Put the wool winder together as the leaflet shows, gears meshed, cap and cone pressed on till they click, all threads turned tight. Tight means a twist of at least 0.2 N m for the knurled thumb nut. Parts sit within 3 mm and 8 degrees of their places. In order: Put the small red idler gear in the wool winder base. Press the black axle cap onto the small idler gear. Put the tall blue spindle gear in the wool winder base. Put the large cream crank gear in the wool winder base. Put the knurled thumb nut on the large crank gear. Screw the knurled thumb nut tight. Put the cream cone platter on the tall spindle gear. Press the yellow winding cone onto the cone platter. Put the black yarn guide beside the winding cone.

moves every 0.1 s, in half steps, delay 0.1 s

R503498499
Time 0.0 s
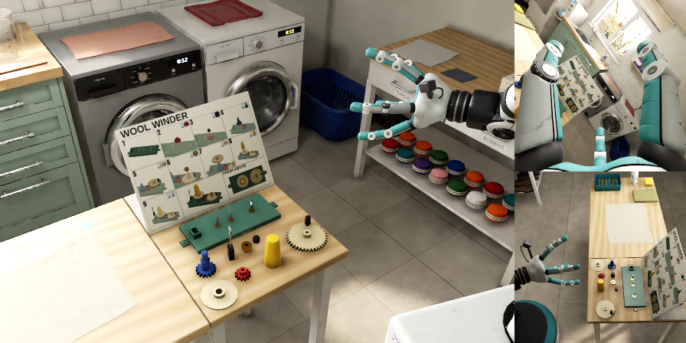C536 R561616476413507549549509586158t500410647i585472647m553573647r447573647l415472647e613541373

R491510490490496499500t500504500i496501500m498497500r502497500l504501500
R473528475474488495500t500507500i493502500m496494500r504494500l507502500
R460548462458484487500t500510500i491503500m494492500r506492500l509503500
R454562452443484480500t500510500i491503500m494492500r506492500l509503500
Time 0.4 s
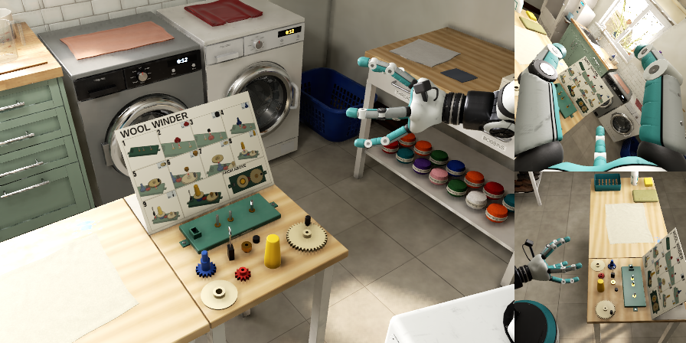C536 R556623471410520540544523587149t500417647i578474647m549567647r451567647l422474647e612541372

R458570445439488474500t500509500i490503500m494492500r506492500l510503500
R468570446439492468500t500506500i490504500m494491500r506491500l510504500
R482566455445500463500t500505500i490504500m494491500r506491500l510504500
R493560466455508460500t500505500i490504500m494491500r506491500l510504500
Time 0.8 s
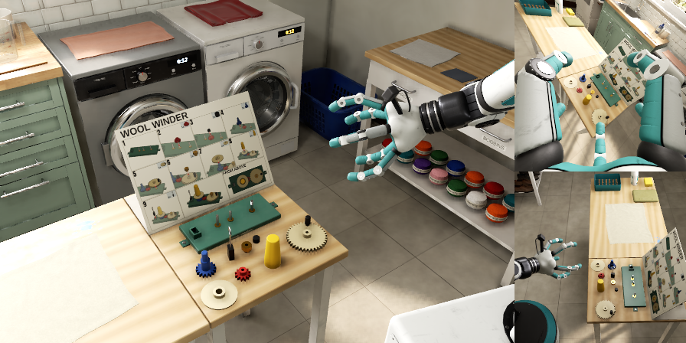C536 R548640459418554518549549572126t500427647i566479647m541556647r459556647l433479647e611540370

R502550475464516459500t500506500i490503500m493491500r507491500l510503500
R507540487472522460500t500507500i489503500m493491500r507491500l511503500
R508528501481526464500t500508500i489503500m493491500r507491500l511503500
R509516512489530466500t500509500i489503500m493491500r507491500l511503500
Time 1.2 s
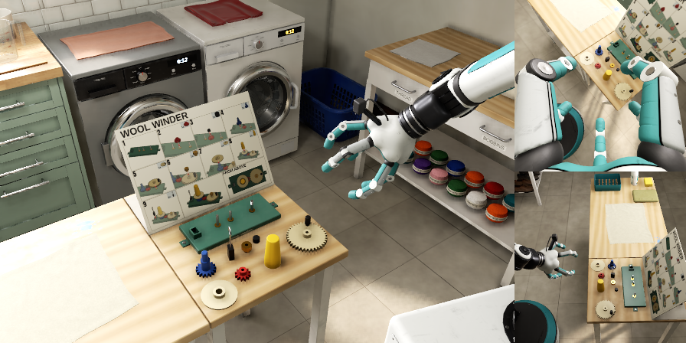C536 R550650457441579515573544552103t500435647i554482647m533546647r467546647l446482647e610540368

R503504520497532471500t500509500i490503500m494491500r506491500l510503500
R498492529507532479500t500509500i495502500m497496500r503496500l505502500
R488480534513532488500t500509500i496502500m498497500r502497500l504502500
R478468537517532493500t500510500
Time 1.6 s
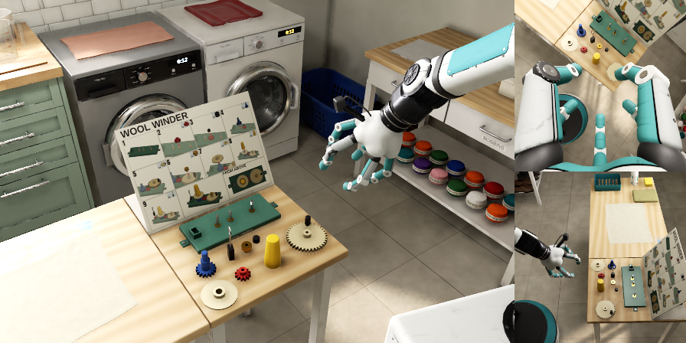C536 R549649463460587530589530533084t500447647i546485647m528539647r472539647l454485647e610540366

R465456538523528502500t500505500
R454446534524524509500i497501499m498498499r502498499l503501499
R453446526521520514500t500502500i499500500m499499500r501499500l501500500
R455452518517514517500
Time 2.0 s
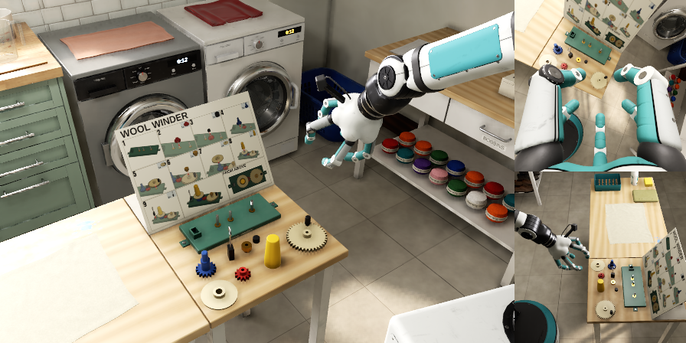C536 R539638471464578551593530521077t500452647i543486647m527537647r473537647l457486647e610540365

R469468510512508513500
R489486502
hold
hold
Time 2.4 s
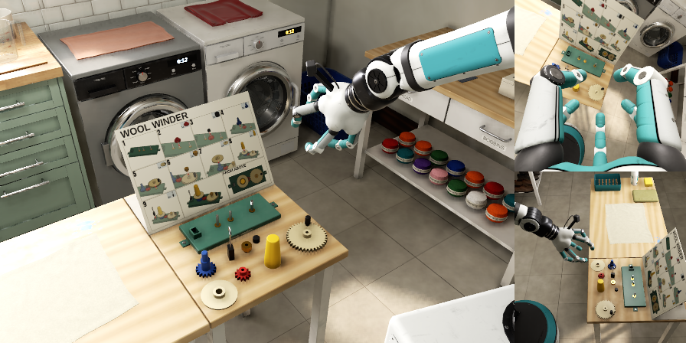C536 R534634473461573556592534519076t500454647i544486647m527537647r473537647l456486647e611540364

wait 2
R504498499
R507498498
hold
R504498499
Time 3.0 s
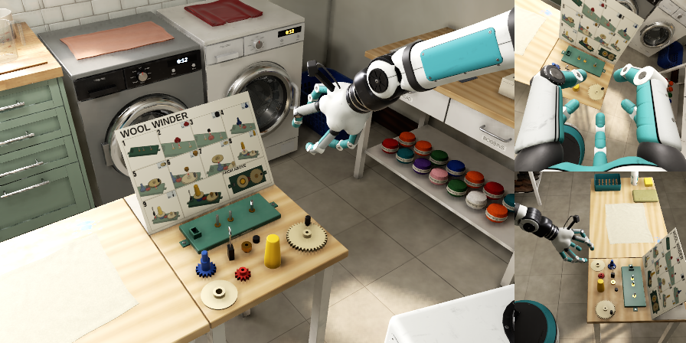C536 R535634473461573556592534519076t500454647i544486647m527537647r473537647l456486647e611540364

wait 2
B500501500
B503508500
B508520500
B512533499
